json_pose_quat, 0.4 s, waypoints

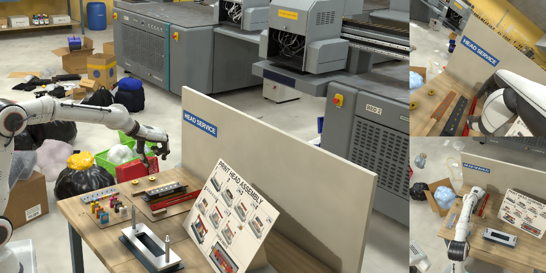R 679 297 195, 17 8 -98, 96 23 18, 33, tips 22 29 177, 22 104 178, 9 61 105, -14 57 94, -30 55 85. Base. Camera 220 -1445 1055, 33 86 -39, 94 -35 3
{"arm": {"position": [0.679, 0.297, 0.195], "rotation": [0.042, 0.614, 0.784, 0.085], "gripper": 0.033, "thumb": [0.022, 0.029, 0.177], "index": [0.022, 0.104, 0.178], "middle": [0.009, 0.061, 0.105], "ring": [-0.014, 0.057, 0.094], "little": [-0.030, 0.055, 0.085]}, "base": [0.000, 0.000, 0.000]}

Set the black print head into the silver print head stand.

{"arm": {"position": [0.680, 0.298, 0.148], "rotation": [0.043, 0.600, 0.795, 0.075], "index": [0.021, 0.104, 0.178], "middle": [0.009, 0.062, 0.105], "little": [-0.030, 0.056, 0.084]}}
